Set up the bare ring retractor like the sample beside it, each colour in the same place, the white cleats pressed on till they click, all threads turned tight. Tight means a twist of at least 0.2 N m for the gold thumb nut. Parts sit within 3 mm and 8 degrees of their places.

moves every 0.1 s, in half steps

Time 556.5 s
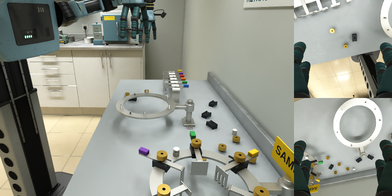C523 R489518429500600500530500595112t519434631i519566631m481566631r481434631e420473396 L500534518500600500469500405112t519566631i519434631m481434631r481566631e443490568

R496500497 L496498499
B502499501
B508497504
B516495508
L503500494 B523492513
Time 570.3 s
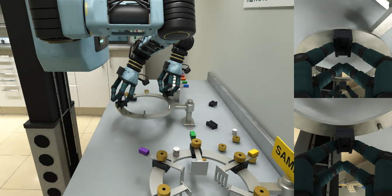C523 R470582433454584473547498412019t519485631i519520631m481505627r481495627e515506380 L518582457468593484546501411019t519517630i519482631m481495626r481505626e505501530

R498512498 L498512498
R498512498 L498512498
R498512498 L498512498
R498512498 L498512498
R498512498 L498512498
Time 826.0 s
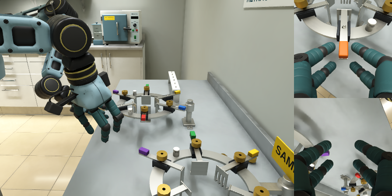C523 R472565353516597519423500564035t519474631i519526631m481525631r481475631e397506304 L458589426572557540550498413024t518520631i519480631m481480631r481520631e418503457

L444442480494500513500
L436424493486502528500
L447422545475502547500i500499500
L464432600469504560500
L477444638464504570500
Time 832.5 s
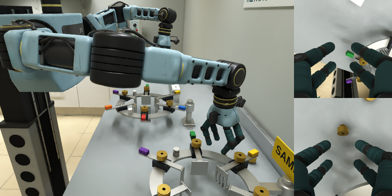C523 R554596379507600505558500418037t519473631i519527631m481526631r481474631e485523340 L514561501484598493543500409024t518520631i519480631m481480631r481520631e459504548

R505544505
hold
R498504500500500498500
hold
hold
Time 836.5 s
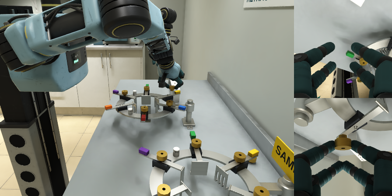C523 R525572456530575559410501544018t519483630i519518631m481505627r481494626e487500356 L514561501484598493542500409024t518520631i519480631m481480631r481520631e459504548

R476518541508522497500
R485508520
R493500505
hold
hold
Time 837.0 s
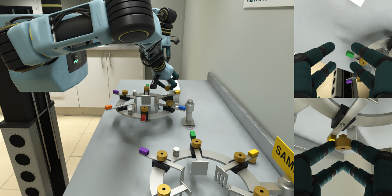C523 R523574461537572559415500553018t519483630i519518631m481505627r481494626e489504360 L514561501484598493542500409024t518520631i519480631m481480631r481520631e459504548

hold
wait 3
R499500496502500498500
R499504496504500499500
R498508498506500499500
R498510498506500499500
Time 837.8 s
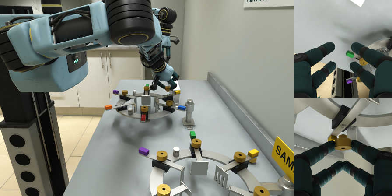C523 R523575461537571560415500553018t519483630i519518631m481505627r481494626e489505359 L514561501484598492543500409024t518520631i519480631m481480631r481520631e459504548

R498510498506500499500
R498510498506500497500
R498510498
R496510497504500499500e503534490
R496512499e503534492
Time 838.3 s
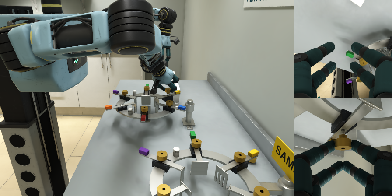C523 R523578461538568563415499553018t519483630i519518631m481505627r481494626e490511357 L514561501484598492543500409024t518520631i519480631m481480631r481520631e459504548

R498512498
R498510498
R498506498
hold
R498500498
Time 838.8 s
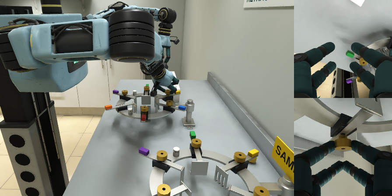C523 R523579461538567563415498553018t518483630i519518631m481505627r481494626e490514356 L514561501484598493543500409024t518520631i519480631m481480631r481520631e459504548

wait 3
R498500498
hold
Rt500520492i500467482m500482489
Rt500510496i500483493m500491495r500509495
Rt500499500i500501500m500501500r500499500
Rt500498500i500502500m500502500r500498500
Rt500496500i500504500m500504500r500496500
Rt500493500i500506500m500512502r500489502
Rt500493501i500506500m500514503r500487503
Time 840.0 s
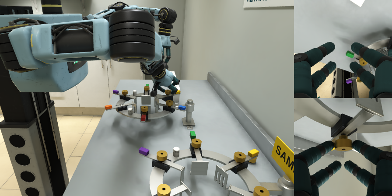C523 R523579461538568563415498553030t518477630i519523631m481512628r481487628e490514356 L514561501484598493543500409024t518520631i519480631m481480631r481520631e459504548

Rt500497501i500503500m500513503r500488503
Rm500509503r500491503
hold
R498496498m500504501
R493486489m500502500r500498500
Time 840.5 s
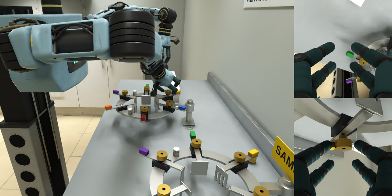C523 R523579461538568563415498553034t518475631i519526631m481524631r481476631e490514356 L514561501484598493543500409024t518520631i519480631m481480631r481520631e459504548

R489474476t500499500m500502500r500498500
R501470448498506500500i500501500m500502500r500498500
R527476419498514502500e477472446
R553484398495522503500t500499500e474474444
R570492389494530503500e473476448
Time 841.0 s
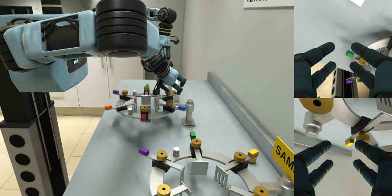C523 R528574447543569559420498560036t518474631i519526631m481526631r481475631e487510346 L514561501484598492543500409024t518520631i519480631m481480631r481520631e459504548

R576498387493536505500e476486456
R580502388493542505500e481492465
R580510388493546507500e485500474
R580516390493550509500e492502485
R580526392493550509500
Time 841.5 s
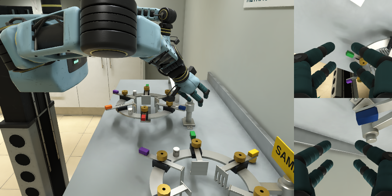C523 R547576422555574539444498583036t518474631i519526631m481526631r481474631e482508338 L514561501484598493543500409024t518520631i519480631m481480631r481520631e459504548

R580532392493552509500
R577542396493550509500
R577548398495550509500e512522514
R577554400495548509500
R577556400497548510500
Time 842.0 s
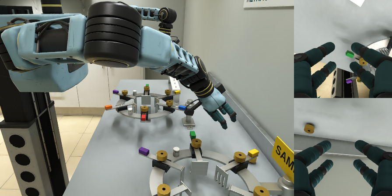C523 R565586399558580514478499598036t518474631i519526631m481526631r481474631e483512339 L514561501484599493543500409024t518520631i519480631m481480631r481520631e459504548

R574560403497544508500
R573564409497538508500
R565560426497530506500
R552552449500520502500
R532536472500512500500
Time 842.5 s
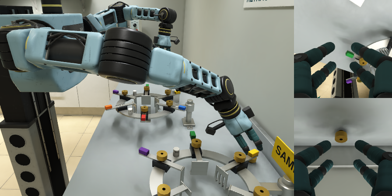C523 R579599382556583500502499600036t518474631i519526631m481526631r481474631e487522345 L514561501484599493543500409024t518520631i519480631m481480631r481520631e459504548

hold
R502506498
hold
hold
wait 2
R506506501
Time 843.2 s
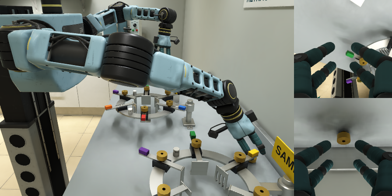C523 R581601381556583499503499600036t518474631i519526631m481526631r481474631e488524347 L514561501484598493543500409024t518520631i519480631m481480631r481520631e459504548

R512512502
R518520501498498500500
R520524501
R516524498
R512520500t500506500i500494500m500494500r500506500
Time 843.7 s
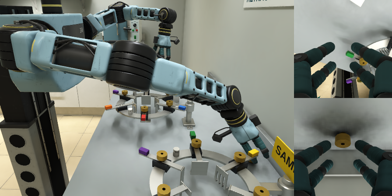C523 R585605382556583499502500600036t518474631i519526631m481526631r481474631e490529353 L514561501484598493543500409024t518520631i519480631m481480631r481520631e459504548

R506514499t500512500i500488500m500488500r500511500
R504508499t500504500i500496500m500496500r500503500
Rt500507498i500489497m500489497r500511497
Rt500513494i500478491m500479491r500521491
Rt500521490i500468483m500469483r500531483
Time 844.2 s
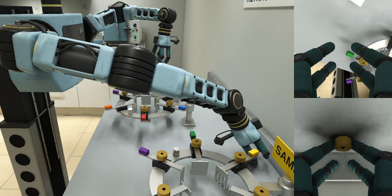C523 R586607382556583498502500600020t518482630i519518631m481512629r481488629e490531355 L514561501484598493543500409024t518520631i519480631m481480631r481520631e459504548

Rt500521490i500468483r500526485
Rt500522490i500466481m500480488r500520488
Rt500521491m500481489r500519489
hold
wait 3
R484478500
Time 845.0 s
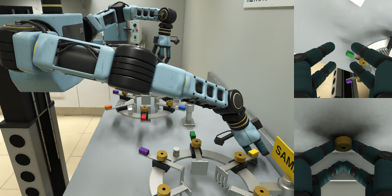C523 R586607382556583498502500600018t518483630i519518631m481505626r481495626e490531355 L514561501484598493543500409024t518520631i519480631m481480631r481520631e459504548

R467454502
R449420505e486428443 Le505498497
R436400511500498500500e478416438
R424396538500478500500e474420442
R416408565500454502500
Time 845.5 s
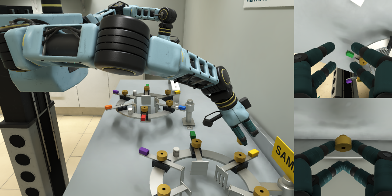C523 R574590386557582502496501600018t518483630i519518631m481505626r481495626e486517343 L514561501484598493543500409024t518520631i519480631m481480631r481520631e459504548

R410420582500422502500
R407430588500398502500
R404438583502380502500
R400448577502372502500
R398458567502368500500
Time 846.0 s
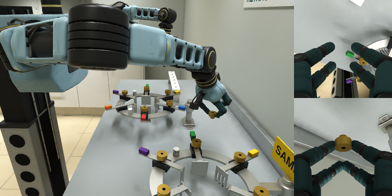C523 R553576404537584540426501567018t518483630i519518631m481505626r481495626e479512332 L514561501484598493543500409024t518520631i519480631m481480631r481520631e459504548

R395468560502366500500
R394476554504364501500
R392482550504364501500
R391488545504366503500
R389492543502366502500e536512558
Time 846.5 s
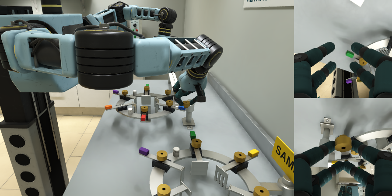C523 R530572416486584553403500474018t518483630i519518631m481505626r481495626e481520333 L514561501484598493543500409024t518520631i519480631m481480631r481520631e459504548

R385496541502366502500
R381498540502366502500
R375500541500366502500
R369502540500368502500
R363502541500370502500
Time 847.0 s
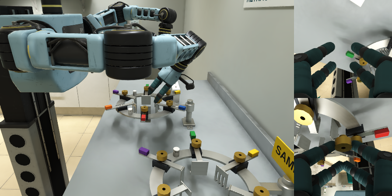C523 R503573424448583517469500405018t518483630i519518631m481505626r481495626e489521349 L514561501484598493542500409024t518520631i519480631m481480631r481520631e459504548

R357504543500376502500
R355504542500396502500e518498585
R359508539500420502500e512500572
R381510530502452502500e507504551
R410512520e502506529
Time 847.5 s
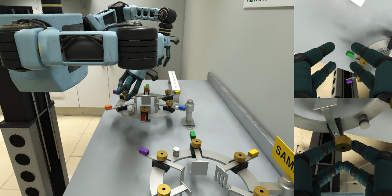C523 R474574432447583482532499405018t518483630i519518631m481505626r481495626e492521365 L514561501484598492542500409024t518520631i519480631m481480631r481520631e459504548

R448510511
hold
R492500501500500500500
hold
hold
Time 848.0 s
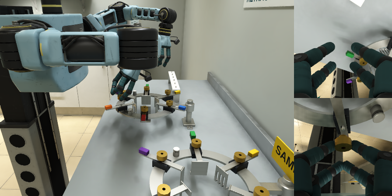C523 R470575433447583481533500406018t518483630i519518631m481505626r481495626e492521367 L514561501484598493543500409024t518520631i519480631m481480631r481520631e459504548

R496500497
R496504497
R498506498
R498508498498500500500
R498510498496500497500
R496510497
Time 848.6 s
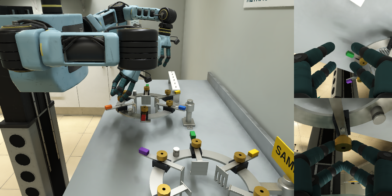C523 R469577433448583480533499406018t518483630i519518631m481505626r481495626e493522368 L514561501484598493543500409024t518520631i519480631m481480631r481520631e459504548

R496510497
R496510497t500520492i500465480
R496512497
R498512498
R498512500
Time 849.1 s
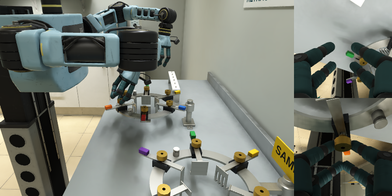C523 R469579432448583480533498406018t518483630i519517630m481505626r481495626e493523368 L514561501484598493543500409024t518520631i519480631m481480631r481520631e459504548

R498508500
hold
R496498497
hold
hold
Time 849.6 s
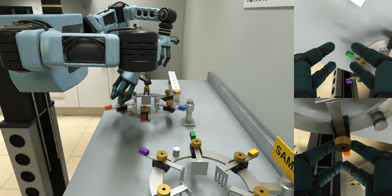C523 R469580432448583480533498406018t518483630i519517630m481505626r481495626e493523368 L514561501484598492543500409024t518520631i519480631m481480631r481520631e459504548

hold
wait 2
R496500499498500500500 L501500482500480500500t500506500i500494500m500494500r500506500
L505504466500454500500
L507508447500422502500
L509510437498396502500
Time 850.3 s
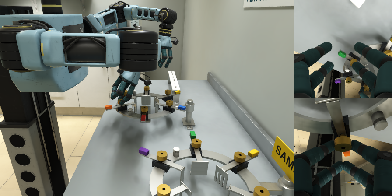C523 R469580432448583479533497406018t518483630i519518631m481505626r481495626e493523368 L515562496486598489562500422035t518526631i519474631m481475631r481525631e461503547

L509510433496378501500e510486489
L509510435496370501500m500499500e507498495
L507510436496368499500
L507510438496368499500
L509510439494368499500
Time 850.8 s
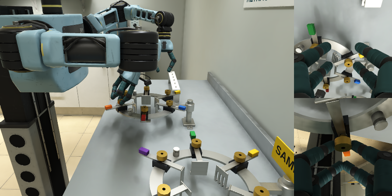C523 R469580432448583479533497406018t518483630i519518631m481505626r481495626e493523368 L518565482501598481600500505036t518526631i519474631m481474631r481526631e462502546

L509510439494368497500
L509512437494368497500
L509514435496368497500e545470452
L510518431496368497500
L512522429497374495500
